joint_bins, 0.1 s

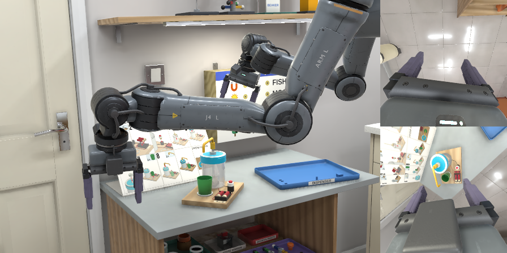R joints 7 24 -19 117 63 -107 49, 470 -311 335, 34 -5 -94, -94 -5 -34, 94. L joints 20 2 20 82 23 -98 86, 526 394 228, 11 -12 -99, -78 -63 -1, 94. Torso joints 644. Base. Camera -10 1195 570, 39 -90 -20, -92 -39 -4

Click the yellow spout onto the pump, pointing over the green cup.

128 125 129 126 129 131 125 254 128 128 128 128 128 128 128 255 128 128 128 128
